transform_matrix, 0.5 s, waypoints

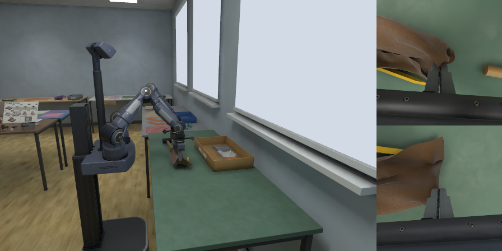R 482 -157 83, 0 0 -100, 1 -100 0, 2. L 481 55 83, 0 0 -100, -21 98 0, 2. Base. Camera 260 -1587 688, 19 95 -25, 98 -19 0
right matrix: 1.000 0.008 -0.002 0.482 0.008 -1.000 0.004 -0.157 -0.002 -0.004 -1.000 0.083; gripper: 0.002
left matrix: -0.977 -0.213 0.004 0.481 -0.213 0.977 -0.001 0.055 -0.004 -0.002 -1.000 0.083; gripper: 0.002
base: 0.000 0.000 0.000

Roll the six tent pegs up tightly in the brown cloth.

right matrix: 1.000 0.002 0.001 0.482 0.002 -1.000 0.000 -0.157 0.001 0.000 -1.000 0.059; gripper: 0.000
left matrix: -0.978 -0.208 -0.006 0.480 -0.208 0.978 0.003 0.056 0.005 0.004 -1.000 0.057; gripper: 0.000
